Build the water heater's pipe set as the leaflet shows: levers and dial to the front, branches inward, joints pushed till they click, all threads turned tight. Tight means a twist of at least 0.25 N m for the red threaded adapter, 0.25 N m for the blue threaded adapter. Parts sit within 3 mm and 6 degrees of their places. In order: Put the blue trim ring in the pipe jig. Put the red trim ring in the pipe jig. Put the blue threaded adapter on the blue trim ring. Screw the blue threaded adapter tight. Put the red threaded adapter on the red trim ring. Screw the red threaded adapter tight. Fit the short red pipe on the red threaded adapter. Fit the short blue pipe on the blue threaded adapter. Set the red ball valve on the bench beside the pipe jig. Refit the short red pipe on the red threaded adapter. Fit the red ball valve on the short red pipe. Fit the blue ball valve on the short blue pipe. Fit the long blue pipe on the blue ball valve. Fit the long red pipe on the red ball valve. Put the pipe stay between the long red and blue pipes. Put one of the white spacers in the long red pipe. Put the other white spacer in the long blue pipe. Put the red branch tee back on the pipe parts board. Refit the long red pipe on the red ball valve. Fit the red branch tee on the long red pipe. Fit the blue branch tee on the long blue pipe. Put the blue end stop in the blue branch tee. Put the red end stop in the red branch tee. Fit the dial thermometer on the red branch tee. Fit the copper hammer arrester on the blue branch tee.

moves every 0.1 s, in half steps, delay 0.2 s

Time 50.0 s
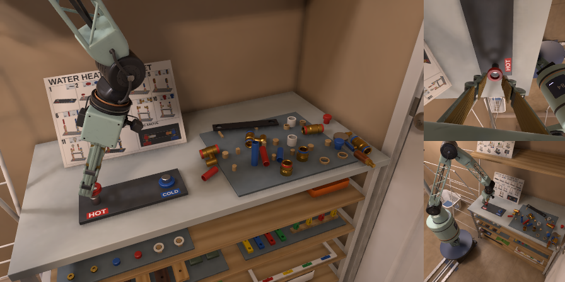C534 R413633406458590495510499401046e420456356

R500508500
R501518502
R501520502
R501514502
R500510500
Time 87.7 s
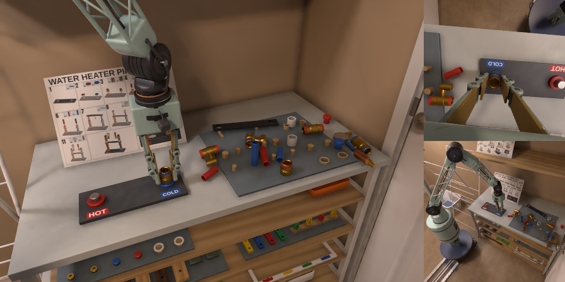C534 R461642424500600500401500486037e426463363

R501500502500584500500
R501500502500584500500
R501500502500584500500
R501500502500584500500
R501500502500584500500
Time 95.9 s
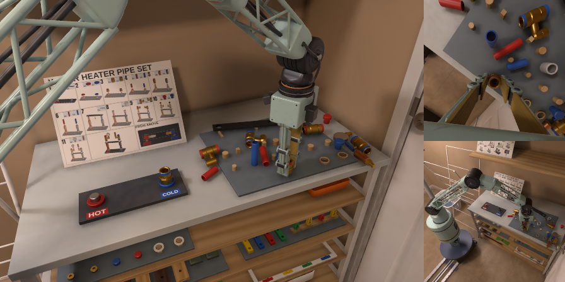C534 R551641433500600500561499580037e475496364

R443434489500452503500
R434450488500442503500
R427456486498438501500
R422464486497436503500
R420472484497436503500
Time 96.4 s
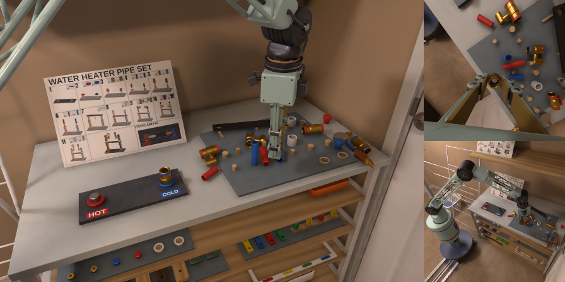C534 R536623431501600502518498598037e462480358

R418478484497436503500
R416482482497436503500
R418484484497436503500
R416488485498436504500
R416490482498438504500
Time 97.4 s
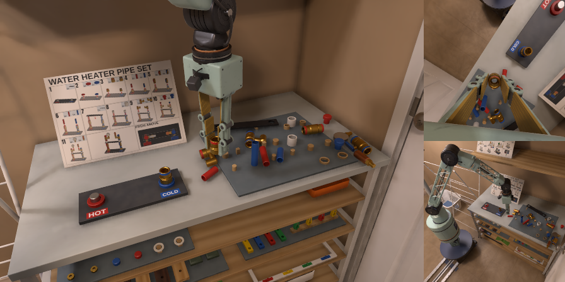C534 R494616422501600501419500559037e435458349

R418502484498436504500
R416502482500436503500
R415506484500438503500
R416506482500438503500
R418508484497436503500
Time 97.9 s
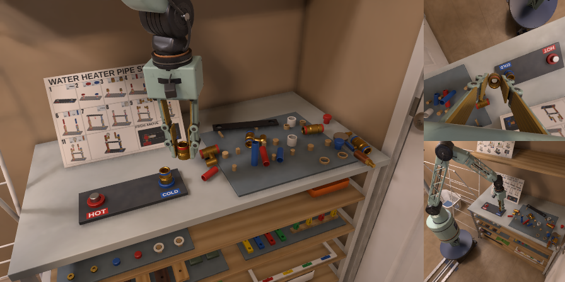C534 R472617418501600501400501504037e423452345

R416508482497436503500
R418512484500436503500
R418512484500438503500
R418514484500438503500
R418516484498436504500
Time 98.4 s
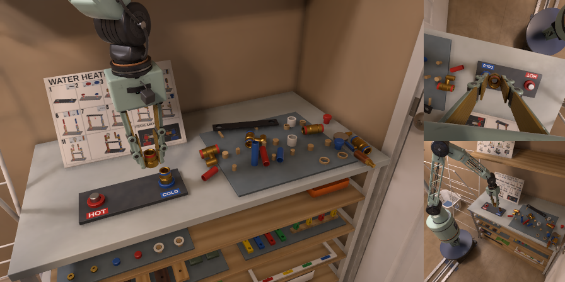C534 R450620414501600501415501448037e412447343

R419518483498436504500
R418520484500438503500
R415524484500440503500
R413528482500444503500
R423534484500458503500
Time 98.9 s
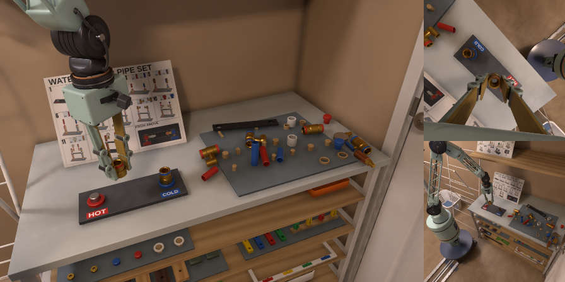C534 R429625410501600500457501410037e402446344

R440536488500476503500
R465532493500490503500
R483526496
hold
hold
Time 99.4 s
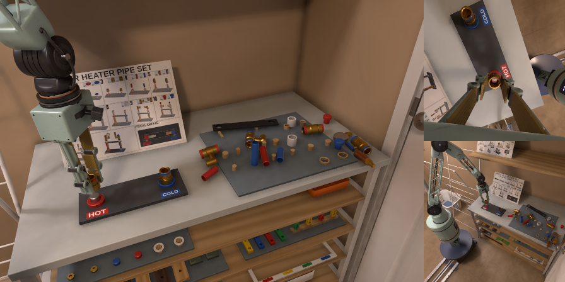C534 R413633407501600500484500401037e397448349

R500498500
hold
hold
hold
R503508500
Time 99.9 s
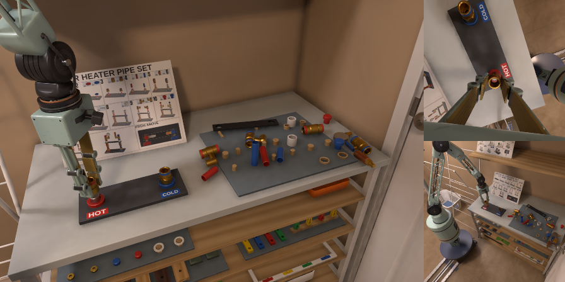C534 R413635406500600500483500401037e397448350

R503516500498500501500
R501520502
R500514500
R500510500
R500508500
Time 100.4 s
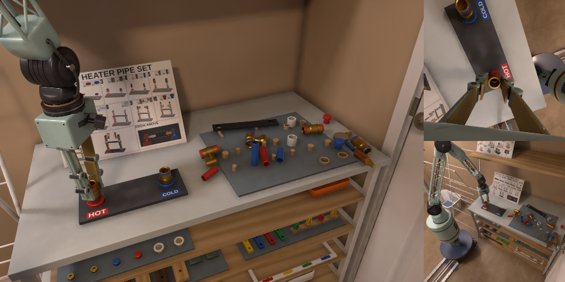C534 R413638407500600499483499401037e399450353

R500506500
R500506500
R500510500
R500512500
hold
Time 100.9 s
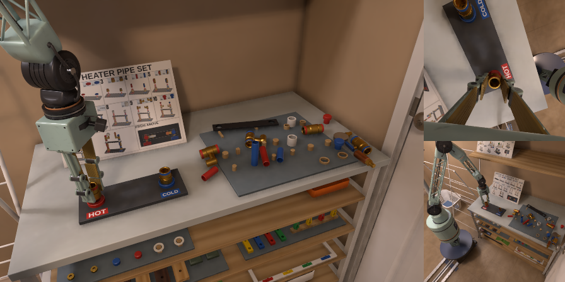C534 R413641406499600499483499401037e399451355

R503502500
hold
hold
R501504502502534499504
R501504502500568500500
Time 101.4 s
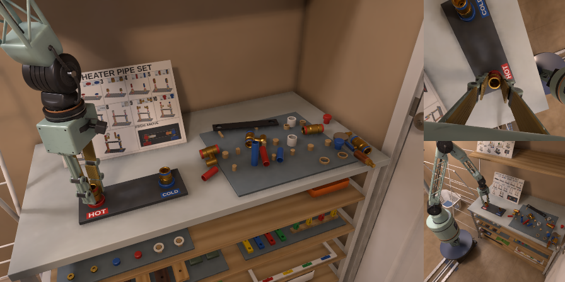C534 R413641406499600499481499402037e399451355

R503504500500582500500
R503502500500582500500
R503502500499584498500
R501502502499584498500
R501502502499584498500
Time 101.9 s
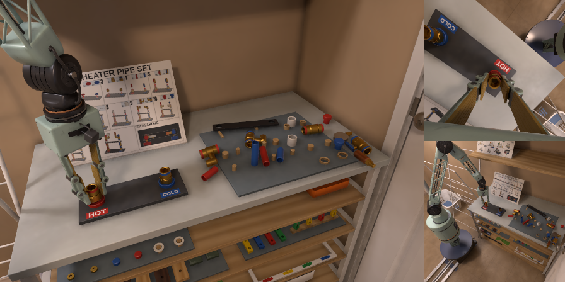C534 R413641407499600500424499435037e399451355

R502502499500584500500
R502502499500584500500
R502502499500584500500
R500502500499584498500
R500502500499584498500
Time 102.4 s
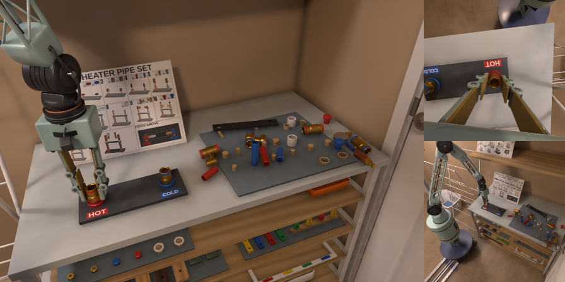C534 R413641407499600500400499505037e399451355

R500502500500582500500
R502502499500582500500
R500502500500584500500
R500502500500584500500
R500502500500584500500
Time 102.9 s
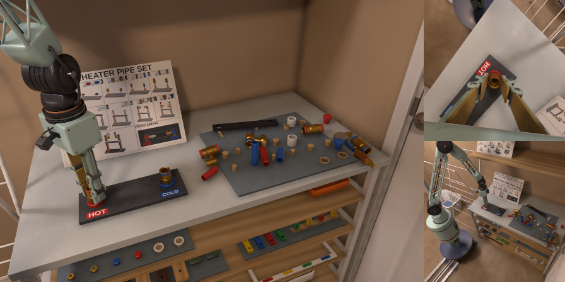C534 R413641407500600500431500573037e399451355

R500502500500584500500
R500502500498584501500
R500502500500582500500
R500500500500582500500
R500500500499582498500
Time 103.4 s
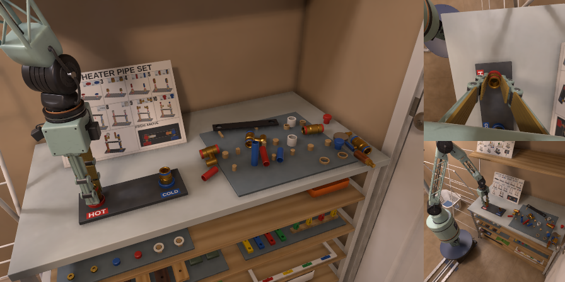C534 R413641406499600500501500600037e400451355

R500500500498584501500
R501500502500584503500
R501500502500584500500
R501500502499582498500
R500500503499582498500
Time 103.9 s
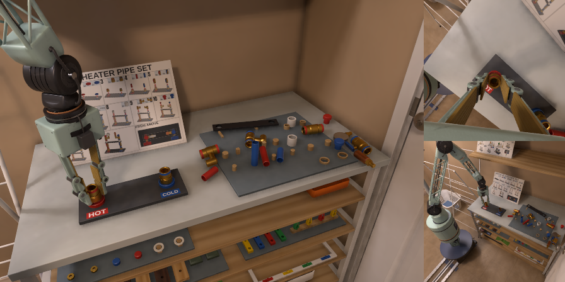C534 R413641406499600500570500571037e400451355

R500500503501582502500
R500500503501582502500
R501500502500578500510
R501500502500550500508
hold
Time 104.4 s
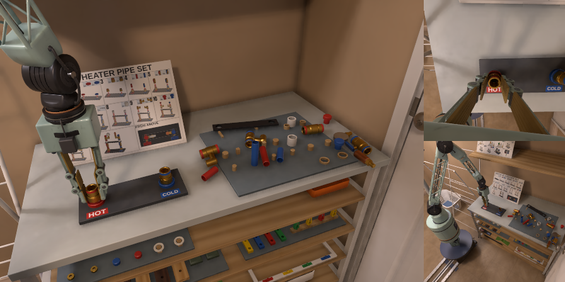C534 R413641406500600499600500505037e399451356

hold
R500500500500494500500
R500500500500466500500
R500500500501436502500
R500500500501420502500
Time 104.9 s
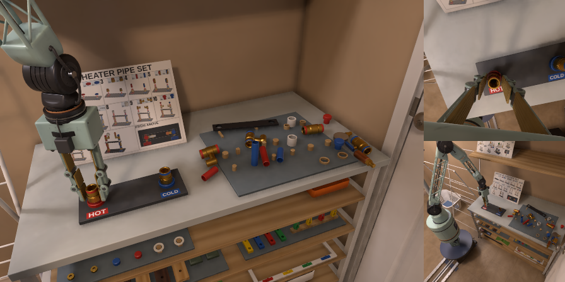C534 R413641407500600499600500507045e399452356

R500500500500418500500
R500500500500418500500
R500500500500418500500
R500500500500416500500
R500500500500418500500
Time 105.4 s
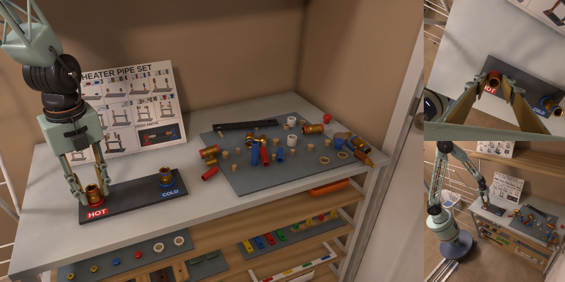C534 R413641407500600499569501573045e399452356

R500500500501418502500
R500500500501418502500
R500500500500418500500
R500500500500418500500
R500500500500418500500
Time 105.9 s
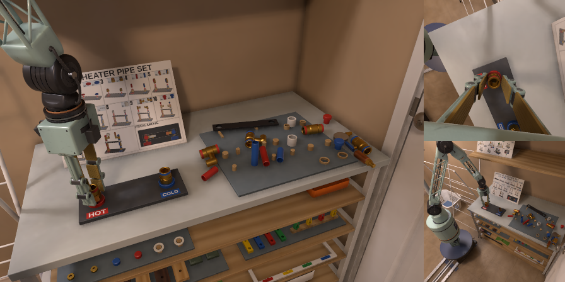C534 R413641407499600500499500600045e399451356

R500500500500418500500
R500500500500418500500
R500500500500418500500
R500500500501418502500
R500500500501418502500
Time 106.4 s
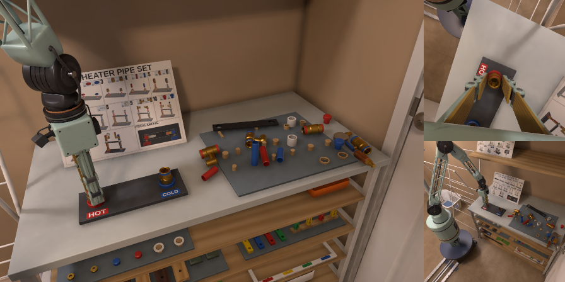C534 R413641407500600499431500572045e399452356

R502500499500418500500
R500500500500418500500
R500500500500418500500
R500500500500418500500
R500500500500418500500
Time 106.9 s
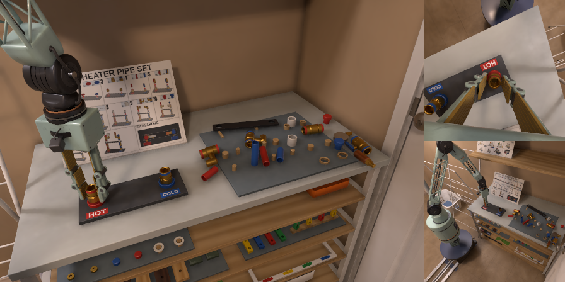C534 R413641407499600499400499504045e399452356

R500500500500418500500
R500500500501418502500
R500500500501418502500
R500500500502418499500
R500500500502418499500
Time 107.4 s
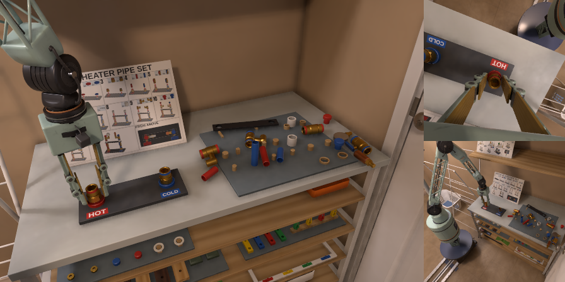C534 R413641407499600500425499434045e400452356

R500500500500418500500
R500500500500420500500
R500500500500418500500
R500500500500418500500
R500502500500418500500
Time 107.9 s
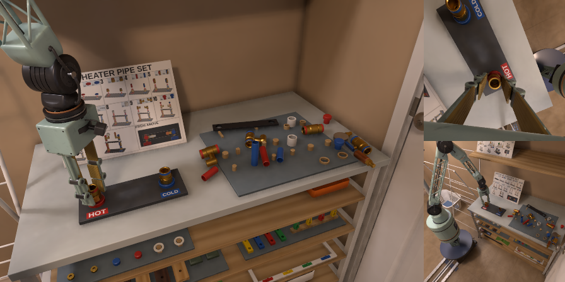C534 R413641407500600500491500400045e399451356

R499500498500428500500
R500500500500458500500
hold
hold
R500500500500502500485
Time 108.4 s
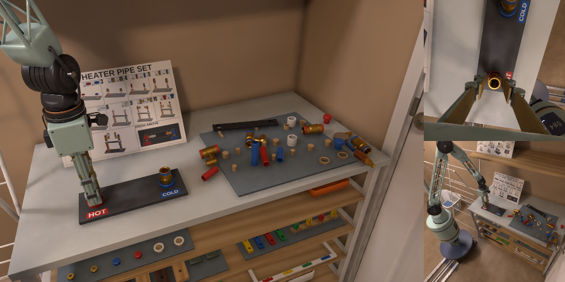C534 R413641407500600500539500408045e399452356

hold
hold
hold
R500500500
hold
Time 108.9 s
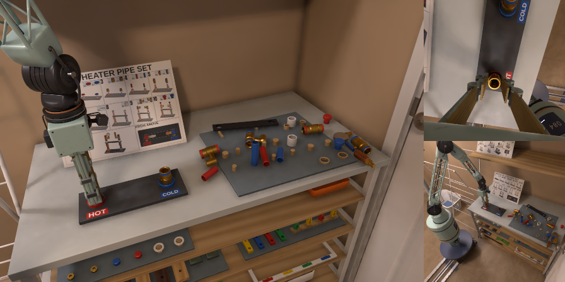C534 R413641407500600499539499408037e399452356

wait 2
R500500500500534500500
R500500500500568500500
R500500500500582500500
R500500500500582500500
R500500500500582500500
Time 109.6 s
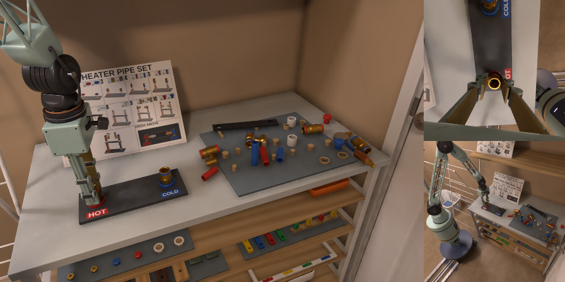C534 R413641406500600500500500400037e399452356

R500500500500582500500
R498500501500582500500
R500500503500582500500
R500500503500582500500
R501500502500582500500
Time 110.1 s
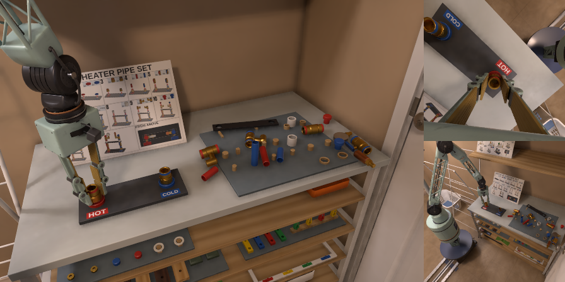C534 R413642406500600500431500427037e399452356

R500500503500582500500
R500500503500582500500
R500500503500582500500
R501500502500582500500
R501500502500582500500
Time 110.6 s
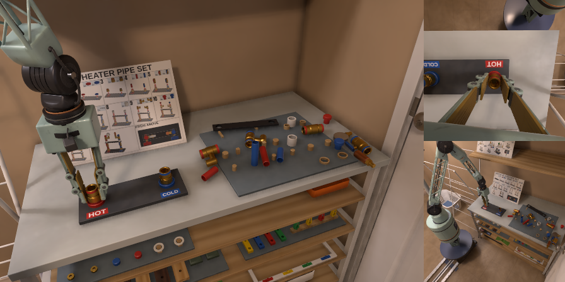C534 R413642406500600499400500502037e399452356

R501500502500582500500
R501500502500582500500
R501500502500582500500
R501500502500582500500
R501500502500582500500
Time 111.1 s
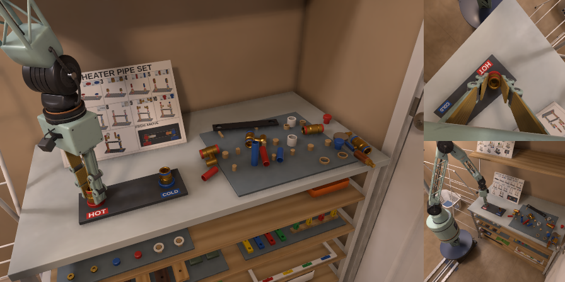C534 R413642406499600500429500570037e399452356

R501500502499582498500
R501500502499582498500
R501500502499582498500
R501500502500582500500
R503500500500582500500
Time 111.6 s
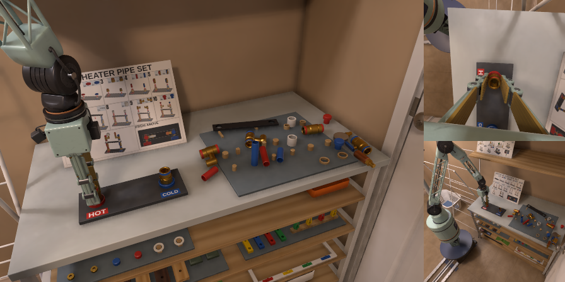C534 R413642406499600500489500599037e399452356

R503500500499582498500
R501500502499582498500
R501500502499582498500
R503500500500582500500
R503500500500582500500
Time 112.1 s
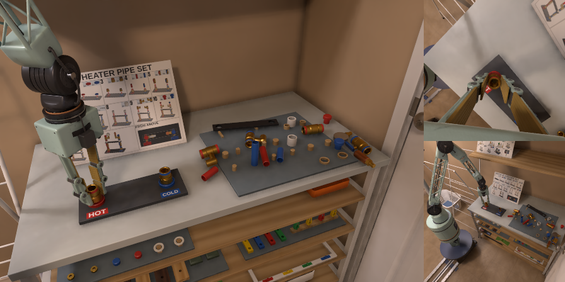C534 R413642407500600500561500579037e399452356

R503500500500582500500
R503500500500582500500
R503500500500582500500
R501500502498572501510
R500500500498542501509
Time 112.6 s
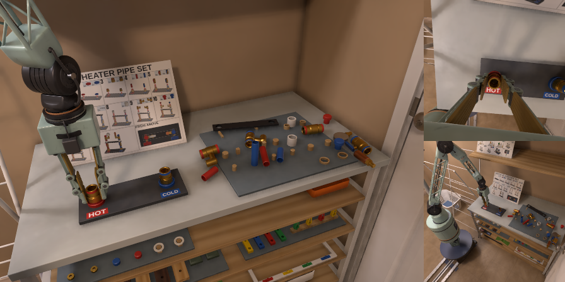C534 R413642407500600500599500516037e399452356

hold
hold
R502500499500490500500
R500500500500460500500
R500500500500430500500
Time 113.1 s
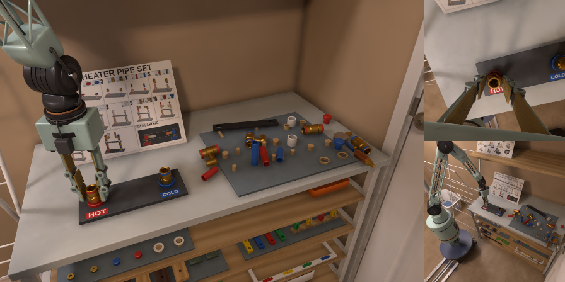C534 R413642406499600500600501499046e400452356

R500500500500418500500
R500500500500416500500
R500500500500418500500
R500500500500418500500
R500500500501418502500
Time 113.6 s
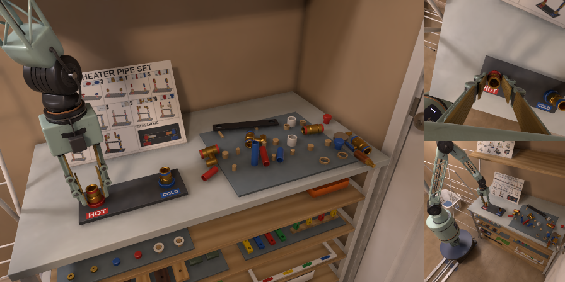C534 R413642407500600499577501564046e399452356

R500500500501418502500
R500500500500418500500
R500500500502418499500
R500500500500418500500
R500500500500418500500
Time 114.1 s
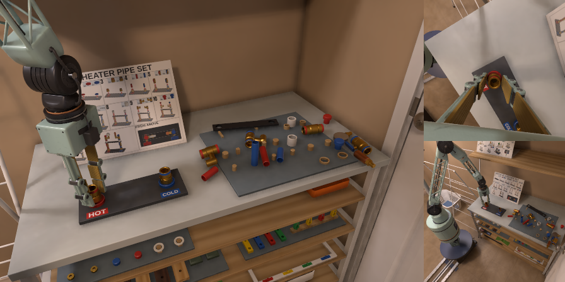C534 R413642407500600500511500599046e399452356

R501500502500418500500
R500500500500418500500
R500500500501418502500
R500500500501418502500
R502500499500418500500
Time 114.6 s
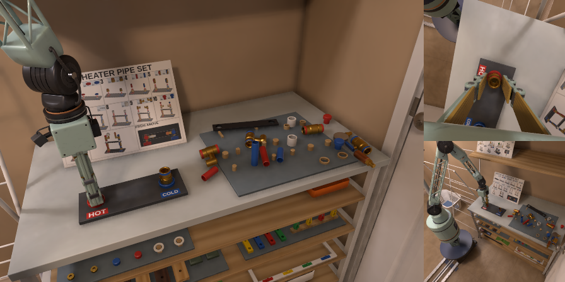C534 R413642407499600500440500580046e399452356

R500500500500418500500
R500500500500418500500
R500500500500418500500
R500500500500418500500
R500500500500418500500
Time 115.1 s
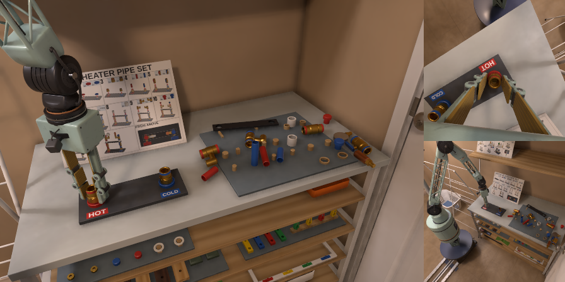C534 R413642407499600500401499516046e400452356

R500500500500418500500
R500500500500418500500
R500500500501418502500
R500500500501418502500
R500500500500420500500
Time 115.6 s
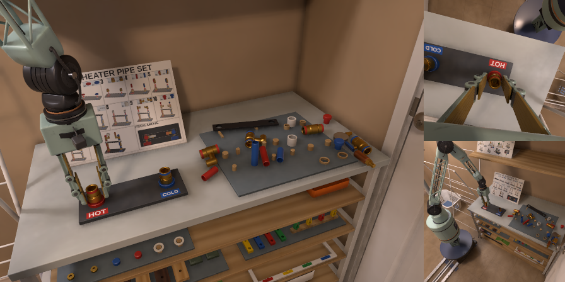C534 R413642407499600499417499444046e400452356

R500500500502418499500
R500500500500418500500
R500500500500418500500
R500500500500418500500
R499500498501418502500
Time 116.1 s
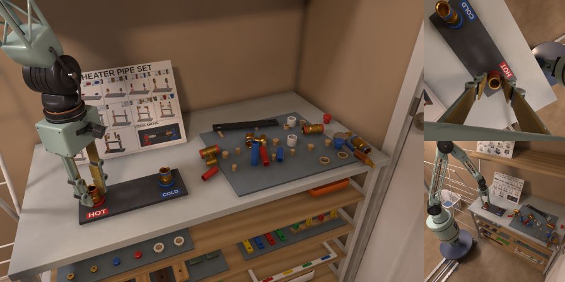C534 R413642407500600499486499401046e399452356

R500500500501418502500
R500500500500434500500
R500500500500464500500
hold
hold
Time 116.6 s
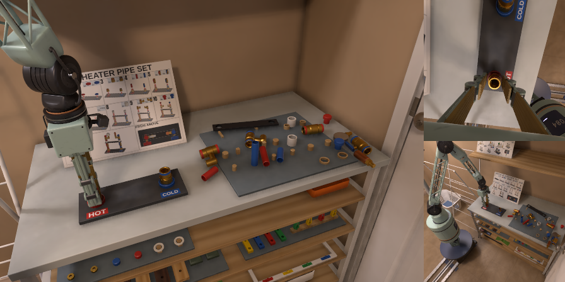C534 R413642407500600500539500408046e399452356

R500500500500502500484
hold
hold
hold
hold
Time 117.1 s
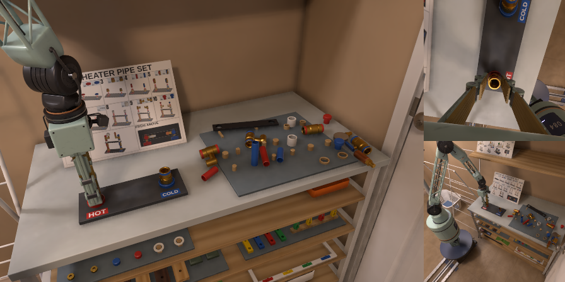C534 R413642406499600500539500408036e400452356

hold
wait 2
R500500500500534500500
R500500500500568500500
R500500500500582500500
R500500500500582500500
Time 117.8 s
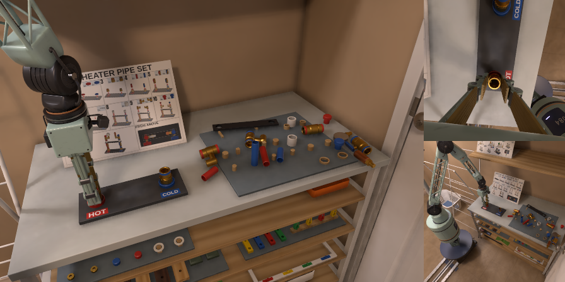C534 R413642406499600500515500401036e400452356

R500500500499582498500
R501500502499582498500
R501500502500582500500
R501500502501582502500
R501500502501582502500
